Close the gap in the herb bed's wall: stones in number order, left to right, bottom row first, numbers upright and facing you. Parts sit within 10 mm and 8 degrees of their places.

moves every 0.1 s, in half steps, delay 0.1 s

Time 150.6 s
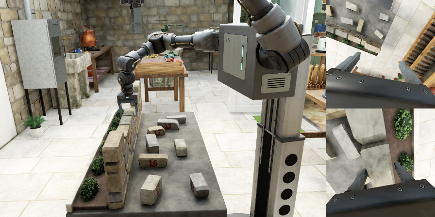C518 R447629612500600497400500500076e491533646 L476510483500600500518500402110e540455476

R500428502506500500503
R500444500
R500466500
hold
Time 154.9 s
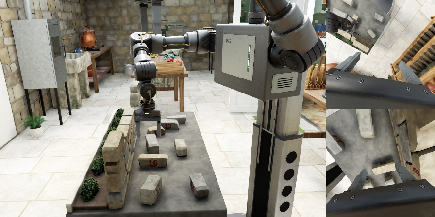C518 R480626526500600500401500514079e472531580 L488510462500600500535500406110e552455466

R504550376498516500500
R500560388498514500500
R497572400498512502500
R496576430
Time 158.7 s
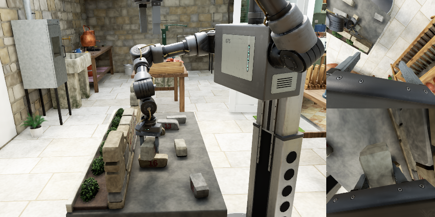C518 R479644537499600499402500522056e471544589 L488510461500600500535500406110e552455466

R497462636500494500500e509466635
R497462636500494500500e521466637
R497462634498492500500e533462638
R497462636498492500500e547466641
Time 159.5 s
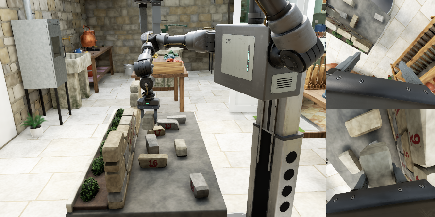C518 R477631593500600498401500512056e484531646 L488510462500600500535500406110e552455467

R495462636500494500500e597484605
R491460634500494500500
R483456629500494500500
R474454625500494500500
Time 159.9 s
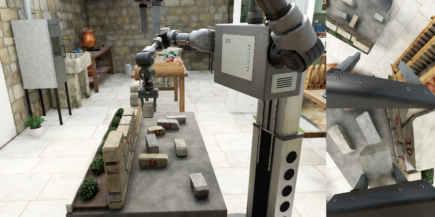C518 R475625621500600497400500507056e503528669 L488510462500600500535500406110e552455466

R457452604500494502500
R442450577
R422450546502498500500
R411460519502496500500
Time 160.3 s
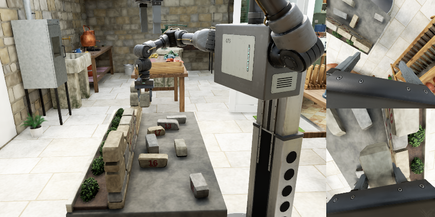C518 R467617643500600496400500503056e515528677 L488510462500600500535500406110e552455466

R410486499
R426518494e440492453
R452548494e452506459
R474560495500500502500e467514470
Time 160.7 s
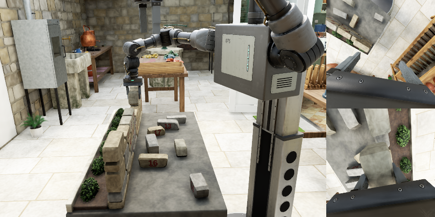C518 R452615646500600497400500501056e504526669 L488510462500600500535500406110e552455466

R492548496
R496526494
R500506494
hold
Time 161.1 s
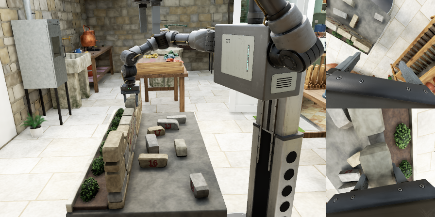C518 R447627646500600497400500501056e499529665 L488510462500600500535500406110e552455466

hold
hold
hold
hold
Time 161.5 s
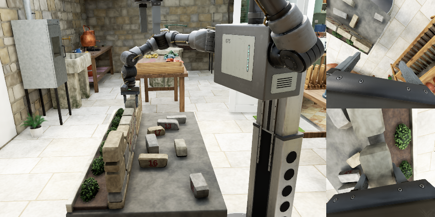C518 R447628645500600497400500501056e499529665 L488510462500600500535500406110e552455466

hold
R502488496
hold
R502488496
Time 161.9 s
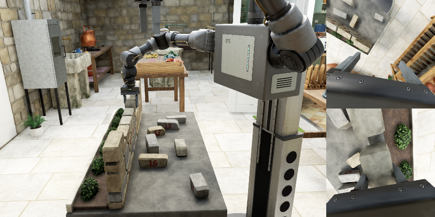C518 R447628645500600497400500501056e499529665 L488510462500600500535500406110e552455466

hold
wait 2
R501502490500498500500
R501514482
R501518476
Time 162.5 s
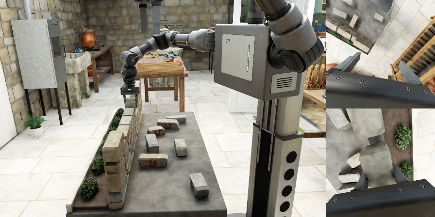C518 R447628645500600497400500500056e498529664 L488510462500600500535500406110e552455466

R501516476
R501508482
R502508492502500500520
hold
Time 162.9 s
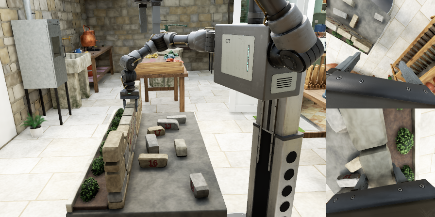C518 R447634640500600497400500500056e496532662 L488510462500600500535500406110e552455466

R502502498
hold
hold
hold
